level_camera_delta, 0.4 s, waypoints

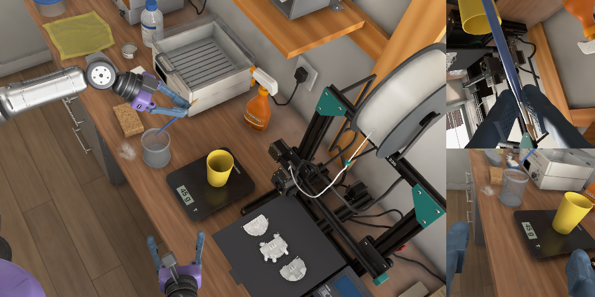R -19 934 344, -14 35 93, 99 0 14, 100. L -23 822 645, 90 43 -7, 11 -6 99, 6. Camera 1090, 8 84 54, 100 -10 0

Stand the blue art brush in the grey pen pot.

R500500500500500500500 L488563502500500500494
